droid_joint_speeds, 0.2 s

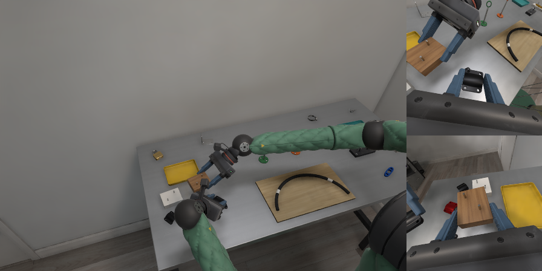R joints 50 6 -81 80 -94 37 -44, 664 377 89, -9 84 -54, 99 11 0, 64. L joints -13 15 23 122 -114 89 -58, 539 372 115, 43 -64 -63, -83 -56 0, 39. Torso joints 847. Camera 36 603 973, 68 -24 -69, -36 -93 -2

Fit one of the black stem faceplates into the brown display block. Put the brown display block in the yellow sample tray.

[0.06, -0.02, 0.11, -0.11, 0.61, 0.59, -0.85, 0.51, 0.43, 0.32, -0.05, -0.28, 0.31, 0.30, -0.06, 0.73, 0.004]
